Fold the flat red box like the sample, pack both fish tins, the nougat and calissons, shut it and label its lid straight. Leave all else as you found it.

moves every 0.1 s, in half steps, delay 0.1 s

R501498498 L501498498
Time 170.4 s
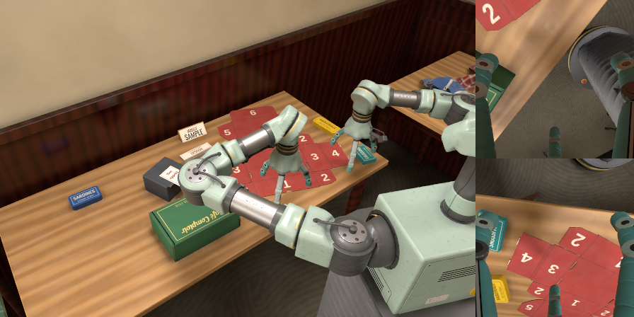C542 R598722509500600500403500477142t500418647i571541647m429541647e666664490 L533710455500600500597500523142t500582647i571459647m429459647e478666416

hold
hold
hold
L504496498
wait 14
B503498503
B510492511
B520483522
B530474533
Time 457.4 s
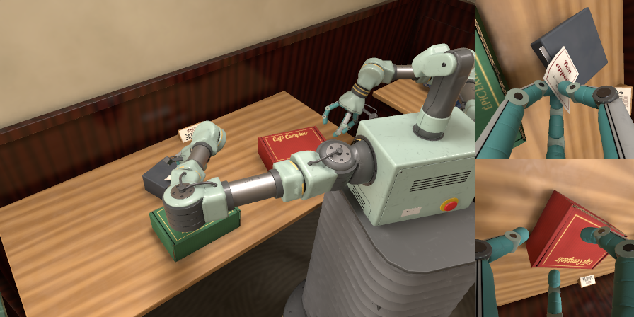C542 R589718539460591487414458471074t500455647i539522646m461522646e683664540 L456720481459587528429450549000t500513645i506500646m495500646e472664395

L527406483t500493496i485505491m515505491
L517436489
L509466492500500500500t500493497
hold
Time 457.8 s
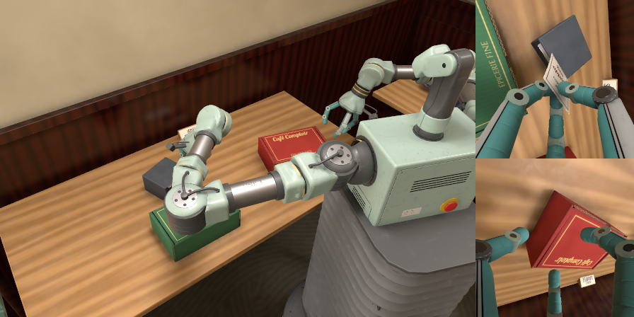C542 R589718539460591487414458471074t500455647i539522646m461522646e683664540 L460705479459587528429450549000t500512644i506500646m495500646e473664393

Lm515506491
hold
L503496500
R511494499 L503492500
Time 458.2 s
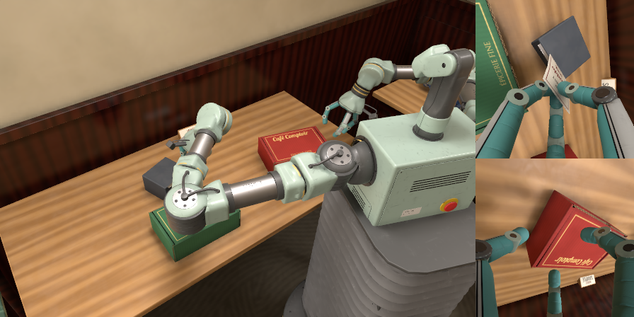C542 R589718539460591487414458471074t500455647i539522646m461522646e683664540 L460704478459587528429450549000t500512645i506500646m495500646e473664393

R524486502 L503482500
R536480504 L501474498
R543476505 L504470498
R537480502 L504474498
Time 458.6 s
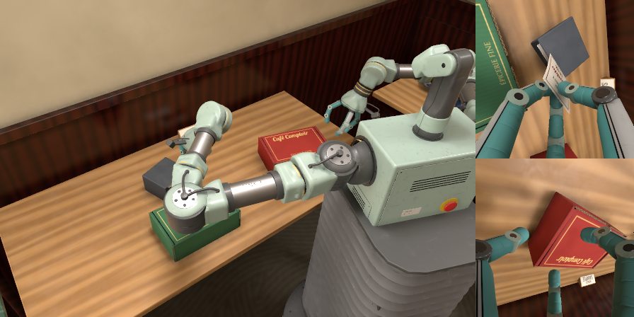C542 R591717540460591487414458471074t500455647i539522646m461522646e685663540 L460702479459587528429450549000t500512645i506500646m495500646e472664394

hold
L501490498
hold
hold
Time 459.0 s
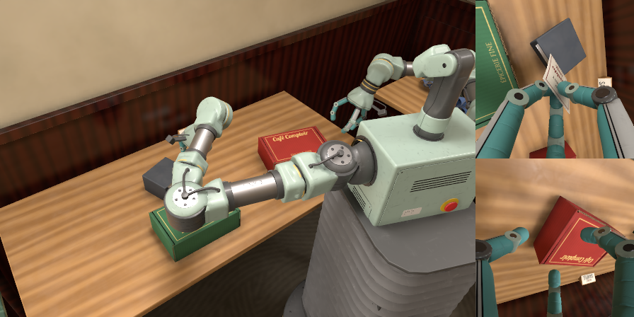C542 R596714540460591487414458471074t500455647i539522646m461522646e689662539 L460699478459587528429450549000t500512645i506500646m495500646e472663394

hold
R504496498
B498499505
B495496515
B491492526
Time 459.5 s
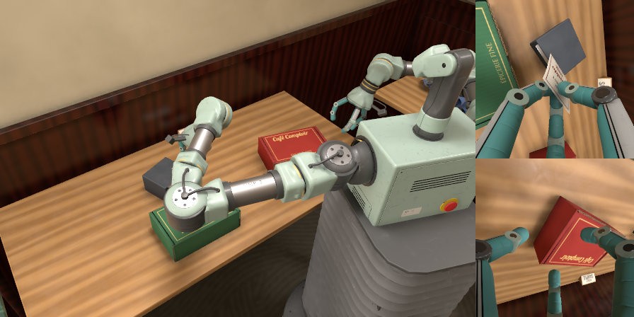C542 R596714540460591486414458471074t500455647i539522646m461522646e689662539 L460699478459587528429450549000t500512645i506500646m495500646e472663393

R504496495 B488488536
B484485546
B481483555
B479480563
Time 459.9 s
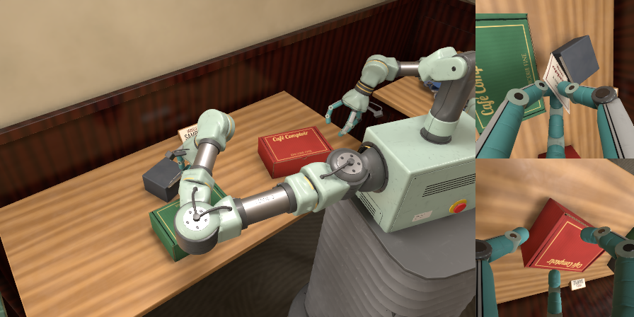C542 R590714534461591483417458462074t500455647i539522646m461522646e684662542 L461699459456587524424450542000t500512645i506500646m495500646e482663376

B477478570
B475476576
B474474580
B473473582
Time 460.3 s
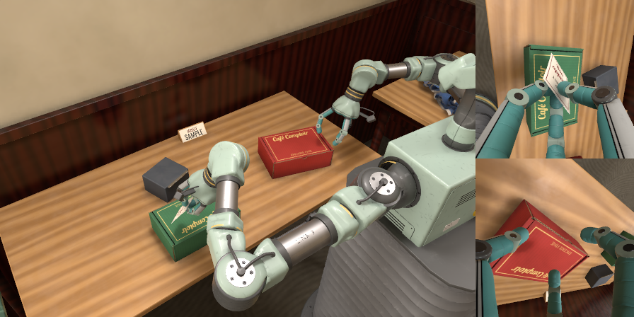C542 R581714521466591475426458447074t500455647i539522646m461522646e671662547 L469699422453587515417450526000t500512645i506500646m495500646e506663345

L504496501 B473473583
B473473583
B473473582
B474475579
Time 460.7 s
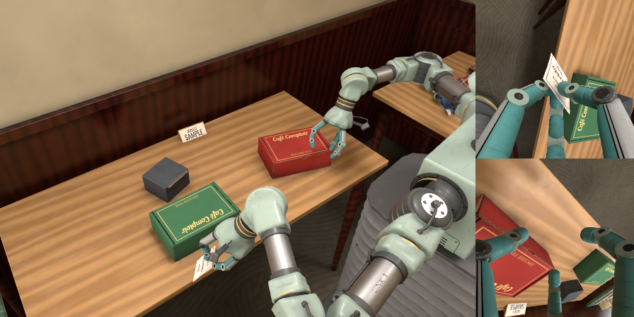C542 R574714503472591468441458431074t500455647i539522646m461522646e655662550 L489699380450587503413450506000t500512645i506500646m495500646e543663314

B476477574
B478478568
B480480561
B482483553
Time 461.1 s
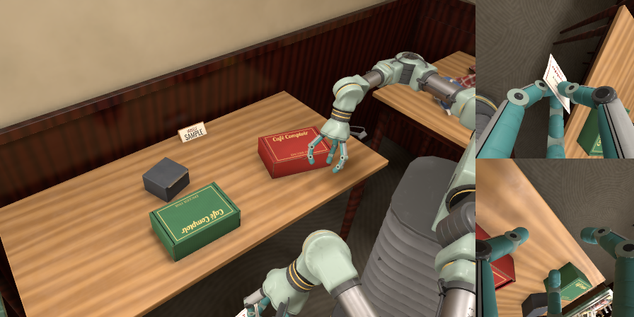C542 R571714485480591463457458420074t500455647i539522646m461522646e640662549 L515699347451587493414450487000t500512645i506500646m495500646e581663295

B485487543
B489490533
B493493523
B496496512
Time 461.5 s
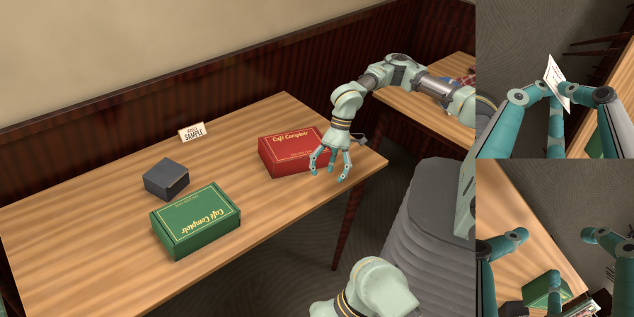C542 R572714475485591460468458415074t500455647i539522646m461522646e631662547 L534699331452587486417450476000t500512645i506500646m495500646e606663287

hold
hold
hold
hold
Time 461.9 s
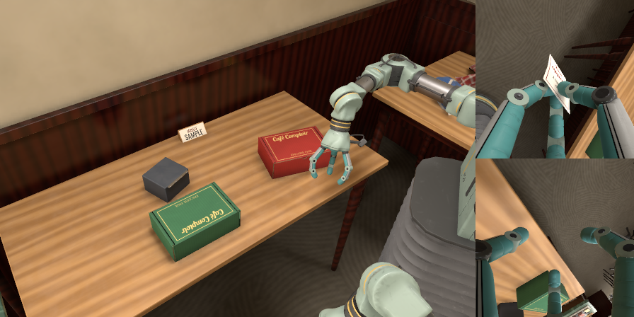C542 R571714473486591460470458414074t500455647i539522646m461522646e630662546 L536700328453587485417450474000t500512645i506500646m495500646e611663286

hold
hold
hold
hold
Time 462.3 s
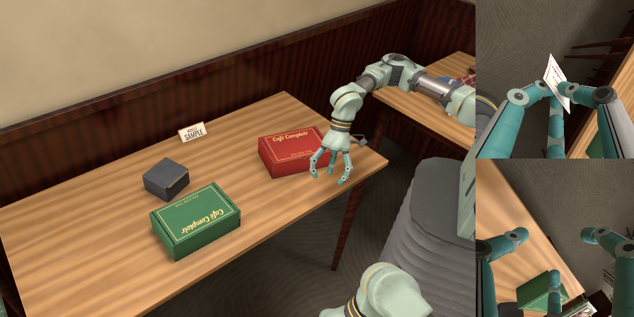C542 R571714473486591460470458414074t500455647i539522646m461522646e630662546 L537699328452587485417450474000t500512645i506500646m495500646e611663286

R502498510498504499500t500498500i502501500m499501500 L502496528500508500500
R503498521498510499500 L505494556502514501500
R503498531497514497500t500499500 L504494592503524500500
R503498537496518499500 L504492610504528501500
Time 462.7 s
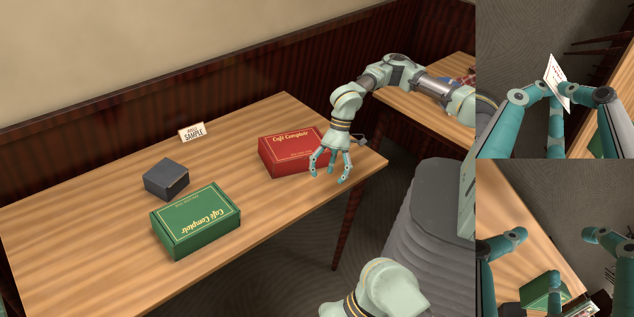C542 R571714475485591460467458416076t500454647i540523646m460523646e631662547 L537699333452587488416450478000t500512645i506500646m495500646e609663287

R502498541496520499500 L504492626506534500500
R501498545496522499500 L503492633504536501500
R501496548495522496500 L503494636506536500500
R503498552495524496500 L503494636506536500500
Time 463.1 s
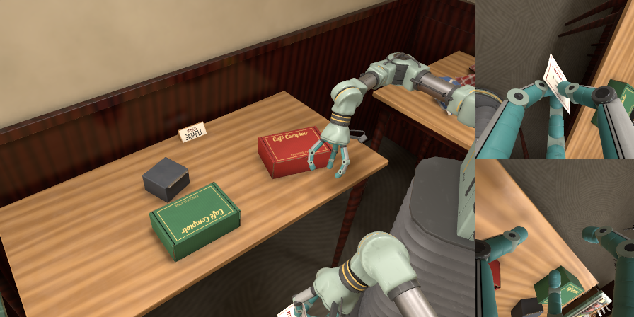C542 R571714482482590460457456421077t500454647i540523646m460523646e636663550 L536698355450587499414450493000t500512645i506500646m495500646e598659292

R503498555494526495500 L505492637506536500500
R504498558494528495500 L505492637504536501500e410468573
R502498559494530495500 L505492637504536501500e413470576
R502498559495528496500 L503492636504536501500e418470580
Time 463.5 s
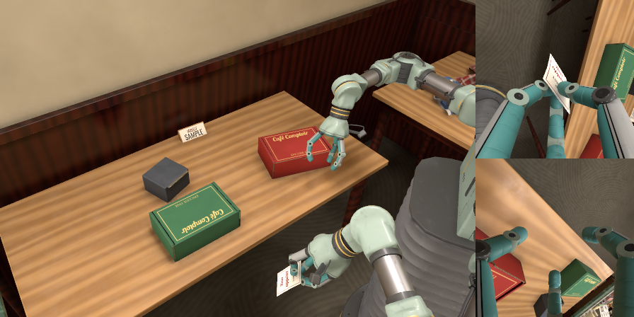C542 R571714491478589460445455430077t500454647i540523646m460523646e642664553 L536698378451587512414450510000t500512645i506500646m495500646e582654302

R502498559494528498500 L503492636506538500500
R501498558494528498500 L503492636506538500500
R501498558493528496500 L502492638506536500500
R501498558494528495500 L502492638506536500500
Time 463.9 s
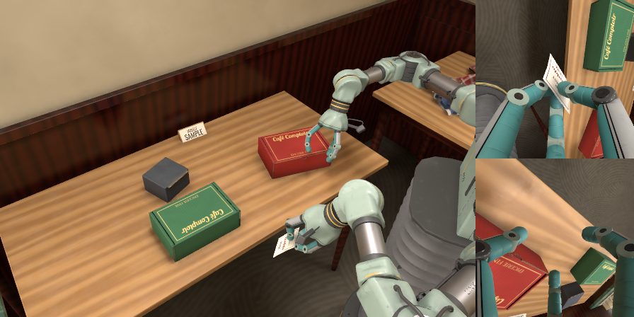C542 R571714501473588461433454442077t500454647i540523646m460523646e648664556 L536697401456586524418450527000t500512645i506500646m495500646e569650315

R502498557494528495500 L503494636506536502500
R504498558495528496500 L507498634506534502500
R502498557494526498500 L513504634506532505500e451502605
R501498558494524498500 L517508635508530506500e457502607
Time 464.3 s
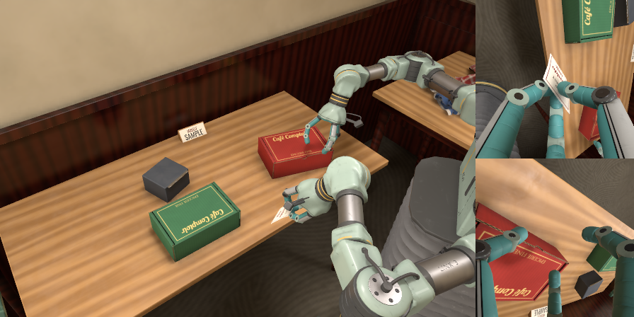C542 R570715511470588462423454455077t500454647i540523646m460523646e653665558 L537697425461585535425449542000t500512645i506500646m495500646e558649332

R501498558493524496500 L522512633508528509500e461512608
R501498558493524496500 L524516633508526509500e467516611
R502496557491524498500 L526518631508524509500
R501498555491522498500 L527520630508524509500
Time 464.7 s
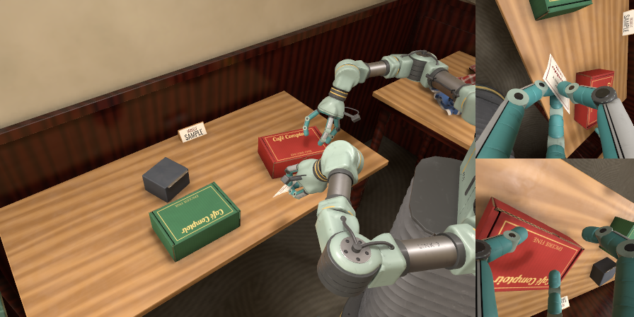C542 R570715521466587463417454469077t500454647i540523646m460523646e658665560 L540699448464582544435444551000t500512645i506500646m495500646e551650350

R502496557491522498500 L527520630508524509500
R501498555493522496500 L528518631507524511500
R501498555494522498500 L527520630507524511500
R501498555494522498500 L527520630508524512500
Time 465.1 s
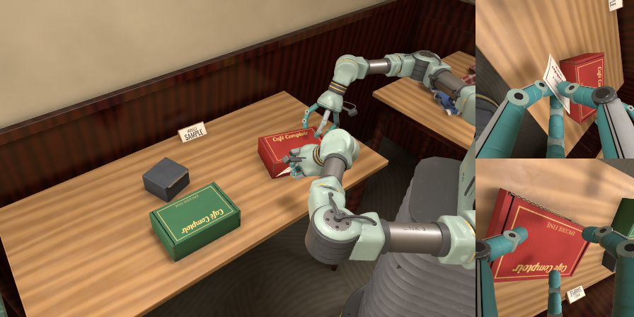C542 R570715531463585463413454482077t500454647i540523646m460523646e662666561 L544703470466579552445439557000t500512645i506500646m495500646e548654369

R502496554493522499500 L527520630509524511500
R502496551491520498500 L527518630509524511500e515532607
R500496547493520499500 L527518630508524509500e521532606
R500498544494518498500 L525518628508524509500e526530606
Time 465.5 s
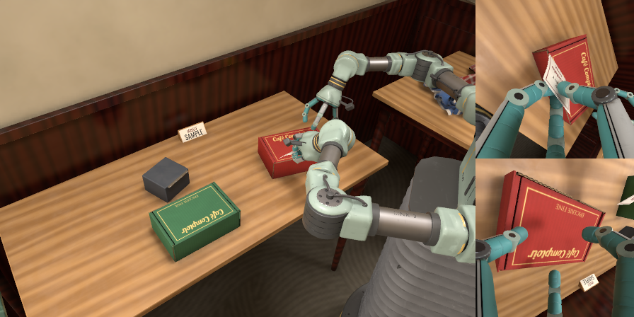C542 R570715541459584464411455495077t500454647i540523646m460523646e664667561 L548706493469574559458433561000t500512645i506500646m495500646e549659388

R499498541494518498500 L525520628508524509500e532532602
R501498540494516498500 L524518627509524511500
R500496537496514499500 L523516619508522509500
R501496533496514499500 L522516607508520509500
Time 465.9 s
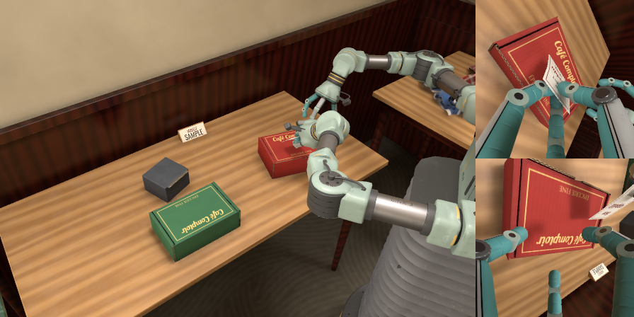C542 R569715548457583465410456506077t500454647i540523646m460523646e665667561 L552710516474570566470429564000t500512645i506500646m495500646e554663405

R502496528496512499500 L520512595506518508500
R501496524496510499500 L517510577505516507500
R500496516498506499500 L511504549
R500496506 L506500521503504503500
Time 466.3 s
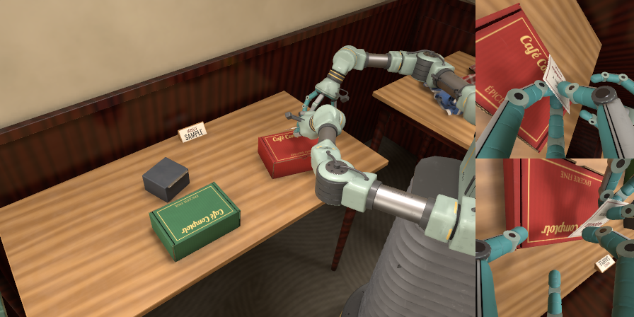C542 R569715554455583466411457513077t500454647i540523646m460523646e666667562 L555713532479568571480426564000t500512645i506500646m495500646e560668419

hold
hold
hold
hold
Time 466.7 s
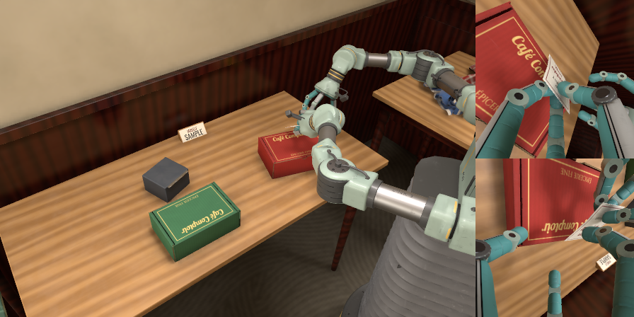C542 R569715554455583466411457514077t500454647i540523646m460523646e665667562 L555713534479567571481425564000t500512645i506500646m495500646e562668421

hold
hold
R500496494 L500498494
hold
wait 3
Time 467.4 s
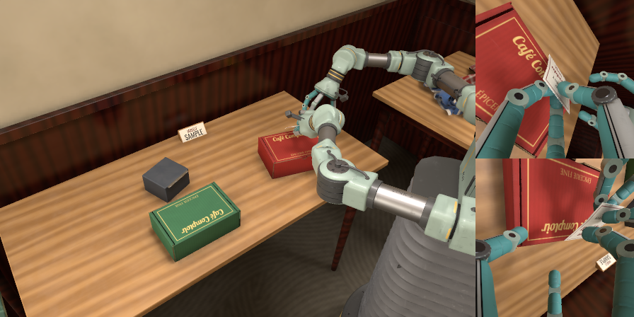C542 R569715554455583466411457514077t500454647i540523646m460523646e665667561 L555713534479567571481425564000t500512645i506500646m495500646e562669421

R494498492 L501508490
R486498488500498500500 L499518486500498500500
R480498486500496500500 L496528483499496502500
R476498485 L494532485
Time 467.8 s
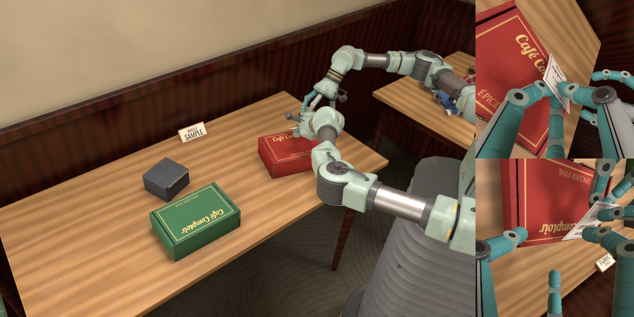C542 R568715553455583466411457513077t500454647i540523646m460523646e664667561 L555715532478567571481425564000t500512645i506500646m495500646e562670420

R469498481 L499536486
R458500478 L503536487
R441500471 L506532487
R426502464 L506528487
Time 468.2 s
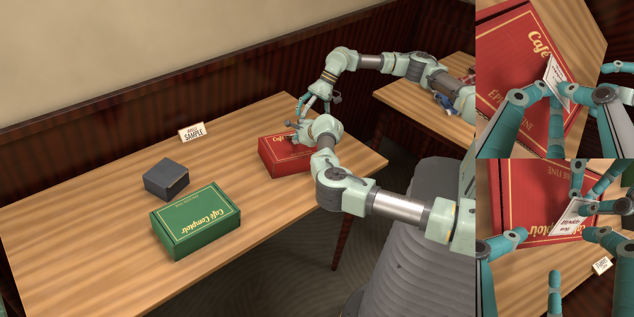C542 R562715551456583465410457512077t500454647i540523646m460523646e659667560 L554721531477567571480426564000t500512645i506500646m495500646e561673419

R420506462 L506524487
R424510463502500501500 L503520487
R430512468 L505520488
R438514471 L503518490
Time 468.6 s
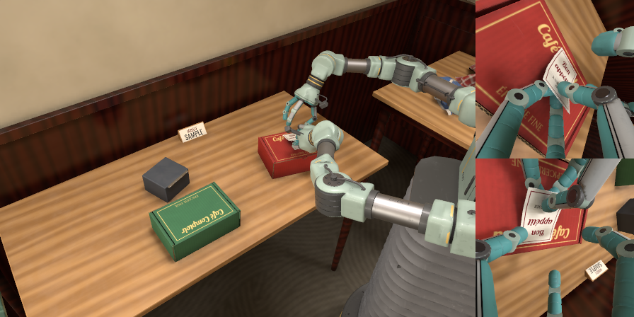C542 R548717545456583465410457512077t500454647i540523646m460523646e646668555 L555726529477567571480426564000t500512645i506500646m495500646e561677418

R457522480502500501500 L504512493
R478530486 L502504494
R495528493
R501522496
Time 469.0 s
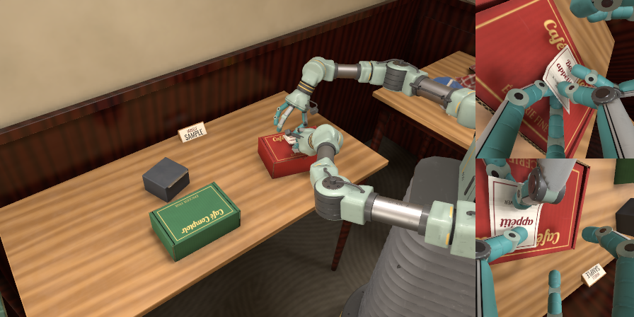C542 R541721542456583466410457511077t500454647i540523646m460523646e638670551 L555728528477567571480426564000t500512645i506500646m495500646e561679417

R503516497
R503514497
R501512496
R501510496
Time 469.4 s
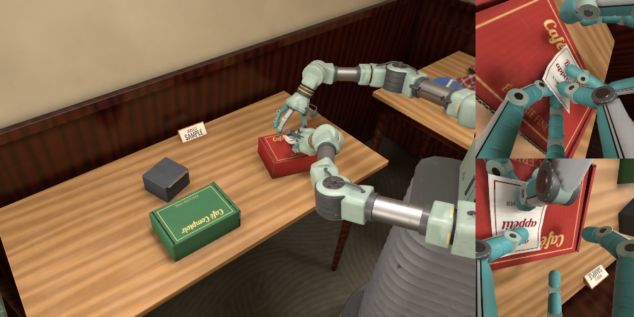C542 R542724542456583466411457512075t500455646i540523646m460523646e638672550 L555728528477567571481426564000t500512645i506500646m495500646e561679417

R503510490503500503500
R504508485t500496501
R507508480505502504500
R506508477t500494501
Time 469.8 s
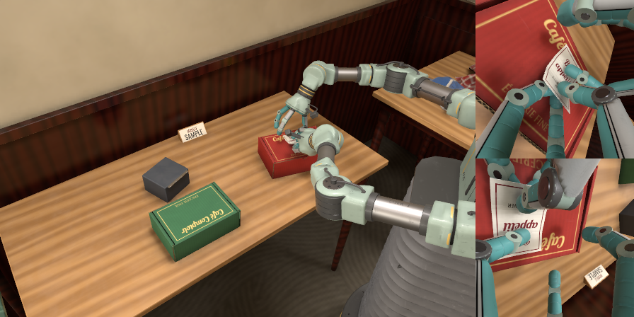C542 R542724541455583467411456511074t500458646i540523646m460523646e638672551 L555728528477567571480426564000t500512645i506500646m495500646e561679417

R508506475505502504500t500492501
R508506472t500491502
Rt500490502
Rt500488502
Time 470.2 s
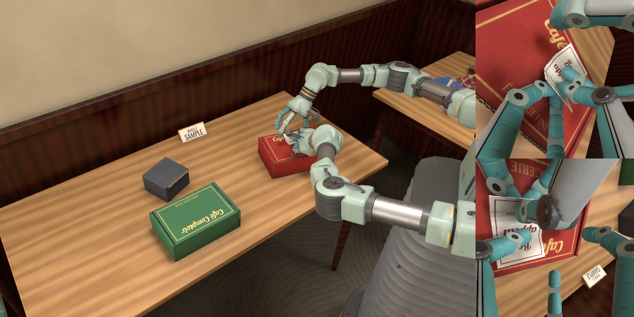C542 R543724538454583469412454511073t500459646i540523646m460523646e640672552 L555728528477567571480426564000t500512645i506499646m495500646e561679417

Rt500487502
Rt500486502 Li485506491
R505508491t500485501
Rt500484501
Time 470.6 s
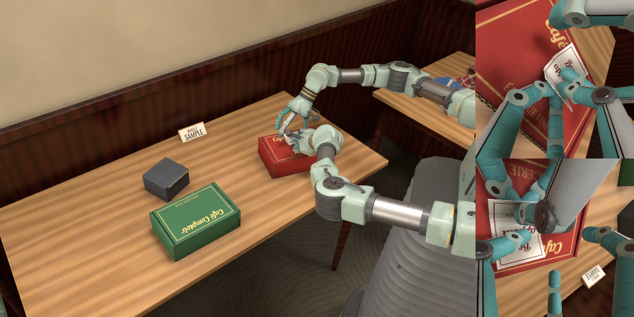C542 R543724538453583469412454511073t500458646i540523646m460523646e641672552 L555728528477567570480426564000t500512645i506499646m495500646e561679417

Rt500484501 Lt500504499
Rt500483501
Rt500483501 Lt500504499
Rt500482501 Lt500505499
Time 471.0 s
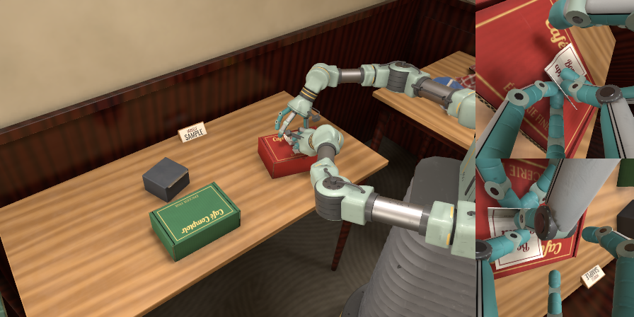C542 R542723538453583469412454511074t500457646i540523646m460523646e641672552 L555728528477567570480426564003t500517645i505500646m495500646e561679417

Rt500482501 Lt500505499
Rt500482501
Rt500481500 Lt500499500
Lt500496501
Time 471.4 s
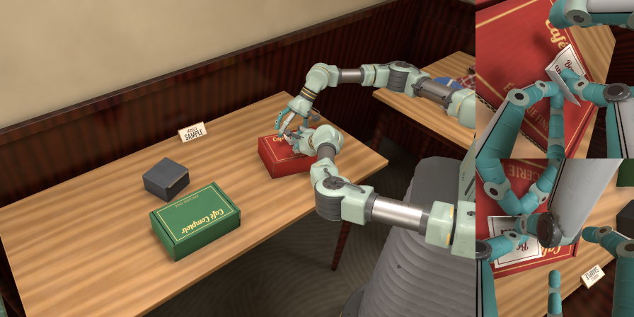C542 R542723538453583469412454511075t500456646i540523646m460523646e641672552 L555729528477567570480426564007t500523644i505500646m495501646e561679417

Rt500481500 Lt500497502
Lt500497502
Lt500495500
Lt500494498
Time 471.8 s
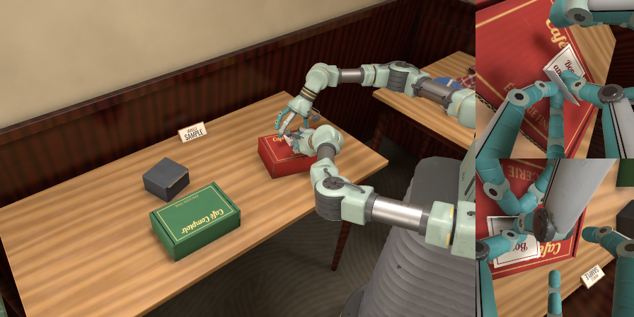C542 R542723538453583469412454511077t500453646i540523646m460523646e641672552 L555729528477567570480426564005t500521647i505499646m495500646e561679417

Rt500485501
Lt500499498
Lt500503499
Rt500486501 L501492498t500505499
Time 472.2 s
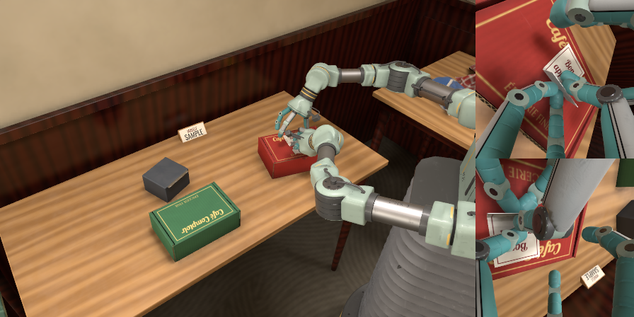C542 R542723537453583469412454511077t500453646i540523646m460523646e641672552 L555729528477567570480426564004t500519646i505499646m495500646e561679417

L501492496t500504499
Rt500487501 L502492491t500500499
L505494488503500500500t500495499
L505494481
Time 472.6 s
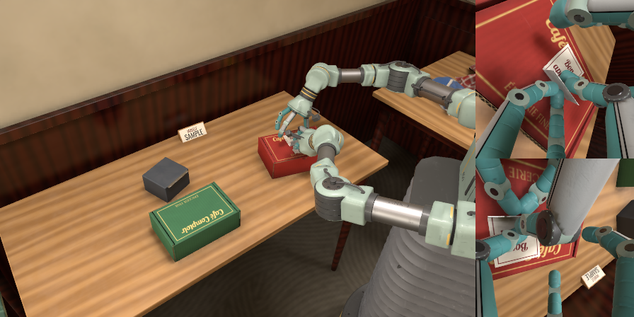C542 R543723538453583469412455511077t500453646i540523646m460523646e641672552 L555728527477567570480426564006t500523644i506500646m495501646e561679417

Rt500487500 L508494475t500498501
Rt500488500 L510490469t500501501
L511488462t500503502
Rt500490501 L514478452
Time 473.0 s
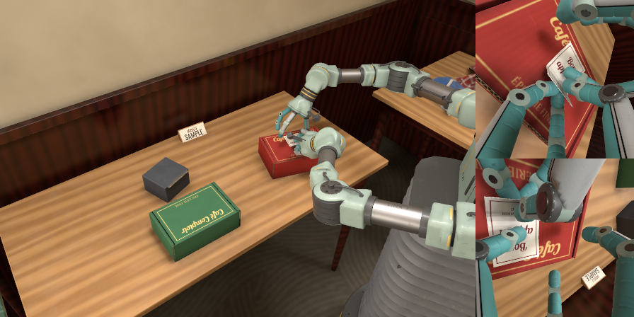C542 R543723537454583468411455512078t500452646i540523646m460523646e641672552 L556728524477567571480425564005t500520645i505501646m494501647e560680414

L518472444t500502501
Rt500493501 L516474453
Rt500495501
Rt500496501
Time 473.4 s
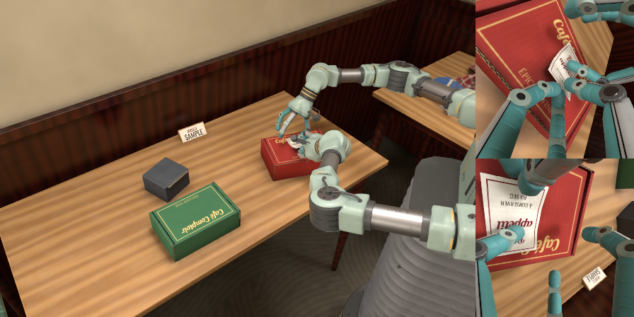C542 R543723536454583468411456512079t500450646i540523646m460523646e641672552 L559724517477566571480425563007t500522646i504503644m494502646e556678408

Rt500496501 Li487502493
Rt500497501 L499500502
Rt500497501
R501514498505500504500t500498501e504504501 L489488488494500498500i516487502m486488500
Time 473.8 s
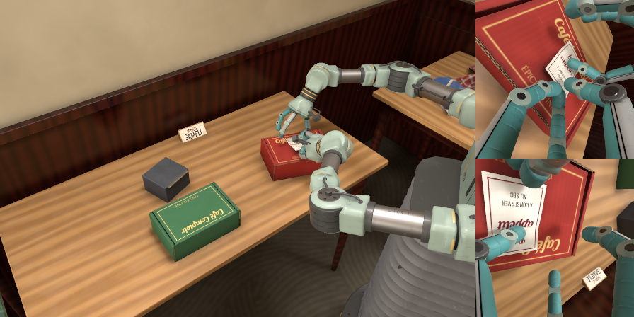C542 R543723536455583468411456512078t500451647i540523646m460523646e640672552 L559724516477566571480425563007t500522646i504504644m494503646e556678406

R503512490506500505500t500498501 L469472471483500496500t500508500i524483502m478484500e486440491
R507512480508500506500t500499501 L442454454472500492500t500517500i528481502m472481501e482412485
R509510471509500508500 L419440445464500490500t500521500i525483501m475483501
R511510459e513526503 L399436444461500488500
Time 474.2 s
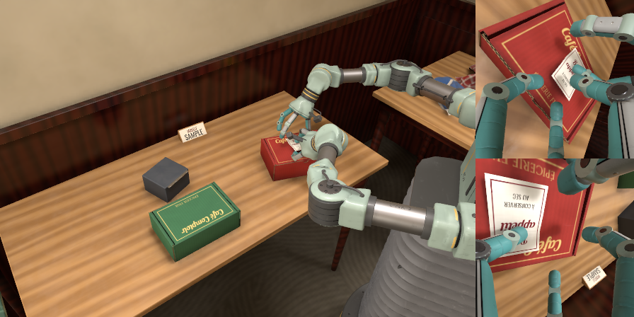C542 R544723536454584471412455511076t500454647i540523646m460523646e642671553 L553720512479574564478433571048t500534647i527487646m472486647e554670405

R510510454506500505500t500496501e512560495 L389438449462500486500m493494500
R512508458506502505500e510584488 L390446457466500487500
R512508463506502505500t500491501e510592482 L399452468472500490500
R514506468505504507500e507586480 L413460476476502491500
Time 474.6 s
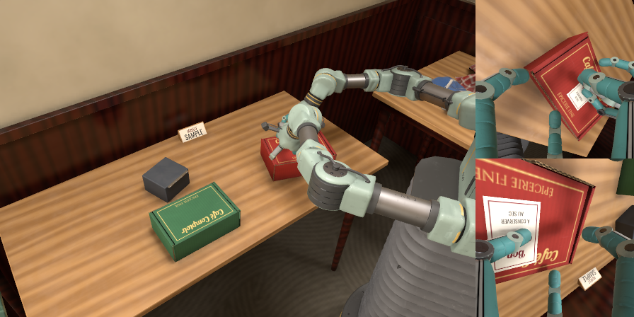C542 R545724530452584474413452509073t500458646i540523646m460523646e644677553 L535711503485587546474451583073t500545646i539478646m461478647e554656405

R514506468506504505500t500490501e504578477 L427466481480502493500
R513506472t500489500e502562478 L448476485485502496500
hold
Rt500488501 L491494492
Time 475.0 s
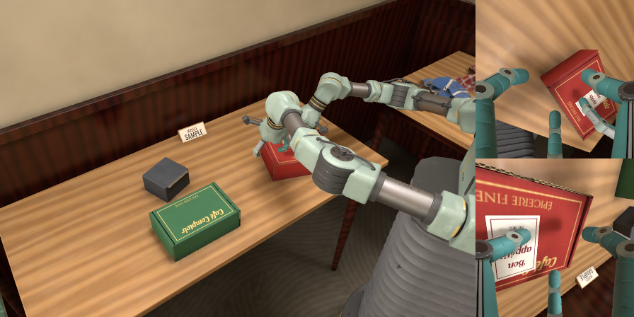C542 R547724526449583478414450509074t500458646i540523646m460523646e645689550 L523706500489592537473462588074t500545646i539478646m461478647e557651412

Rt500488501 L500496494
R504506493t500488501
Rt500488501
R504502493t500487501
R502482494
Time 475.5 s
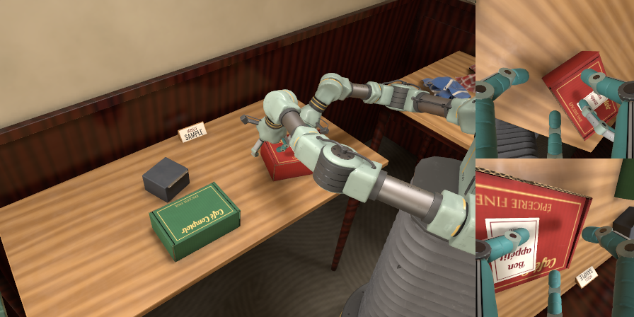C542 R547723525449583478414449509075t500456646i540523646m460523646e645690549 L522706499489593536473462589074t500545646i539478646m461478647e558650413

R507456495
R523430504
R544410513t500502500
R570414525499500502500t500508500
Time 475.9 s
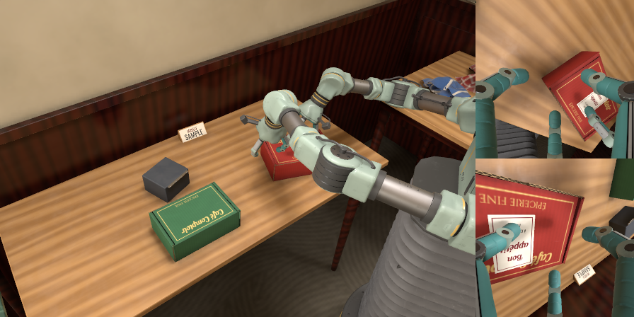C542 R549717526449583478414450509083t500444647i540523646m460523646e645688550 L522706499489593536473462589074t500545646i539478646m461478647e558650413

R591424535t500508500
R601438538
R601442538498500499500t500503499
R592448533
